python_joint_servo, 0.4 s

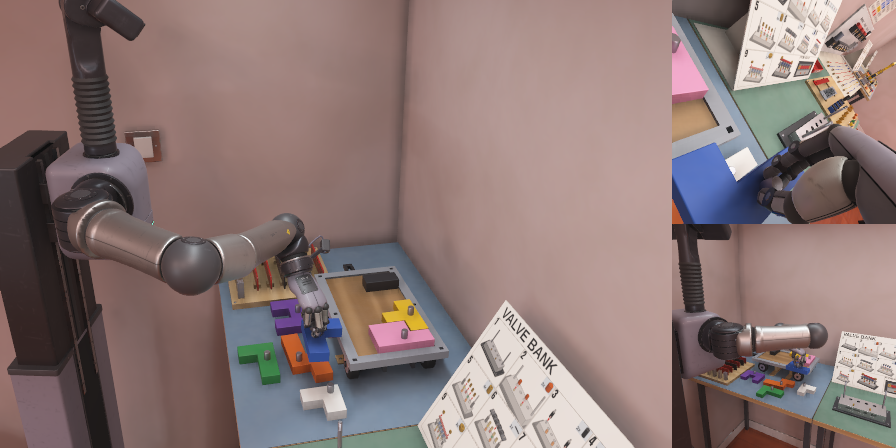R joints 92 41 76 112 -121 -102 131, 481 -135 136, 1 2 -100, 50 -86 -1, 6, tips 13 27 104, 20 45 105, 5 46 105, -8 35 47. Torso joints 817. Base. Camera 558 -1222 873, -3 91 -42, 100 4 1
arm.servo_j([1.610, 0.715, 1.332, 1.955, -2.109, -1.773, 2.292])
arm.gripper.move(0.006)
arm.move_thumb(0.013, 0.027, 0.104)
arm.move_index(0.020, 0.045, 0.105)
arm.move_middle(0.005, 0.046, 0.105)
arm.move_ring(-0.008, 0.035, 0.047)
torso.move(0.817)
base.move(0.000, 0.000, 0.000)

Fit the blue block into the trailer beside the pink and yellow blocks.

arm.servo_j([1.621, 0.422, 1.353, 1.536, -2.053, -1.700, 2.183])
arm.gripper.move(0.000)
arm.move_thumb(0.014, 0.038, 0.101)
arm.move_index(0.019, 0.039, 0.103)
arm.move_middle(0.005, 0.040, 0.102)
arm.move_ring(-0.009, 0.036, 0.046)
